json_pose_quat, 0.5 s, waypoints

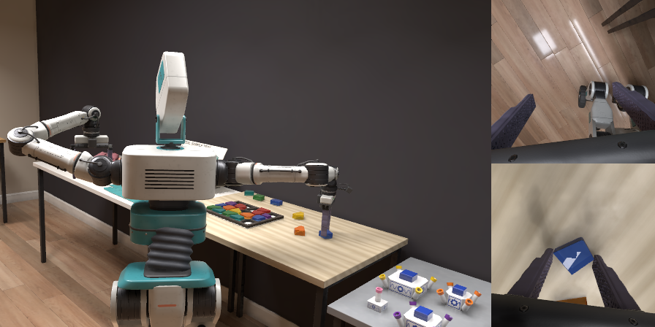R 172 -675 27, -1 0 -100, -88 48 1, 65. L 320 320 227, 0 0 -100, 24 -97 0, 128. Base. Camera -1549 9 656, 97 -18 -19, -17 -98 5
{"right": {"position": [0.172, -0.675, 0.027], "rotation": [0.003, 0.508, -0.861, -0.002], "gripper": 0.065}, "left": {"position": [0.320, 0.320, 0.227], "rotation": [0.001, 0.993, 0.122, 0.001], "gripper": 0.128}, "base": [0.000, 0.000, 0.000]}

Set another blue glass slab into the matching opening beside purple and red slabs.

{"right": {"position": [0.178, -0.670, 0.069], "rotation": [0.000, 0.478, -0.878, -0.002], "gripper": 0.057}}
